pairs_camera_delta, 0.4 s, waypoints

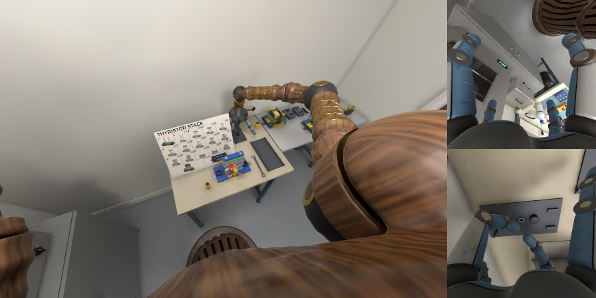R 95 -157 1083, 0 57 82, -48 72 -49, 16, tips 0 -18 163, 140 0 163, 0 18 163, -146 0 157. L -522 347 172, 0 57 82, 93 -31 22, 195, tips 0 110 179, 110 0 179, 0 -110 179, -110 0 179. Base. Head -22 55. Camera 854, 0 -57 -82

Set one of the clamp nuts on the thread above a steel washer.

R: position x=+1 y=+11 z=+16 rotation rx=-0.2 ry=+0.2 rz=+0.2 thumb thumb_x=+0 thumb_y=+0 thumb_z=+0 index index_x=+6 index_y=+0 index_z=-6 middle middle_x=+0 middle_y=-1 middle_z=+1 ring ring_x=+0 ring_y=+0 ring_z=+0 | L: position x=+0 y=+0 z=+0 rotation rx=+0.1 ry=+0.0 rz=+0.0 | base forward=+0 left=+0 turn_left=+0.0 | head pan=+0.1 tilt=+0.0
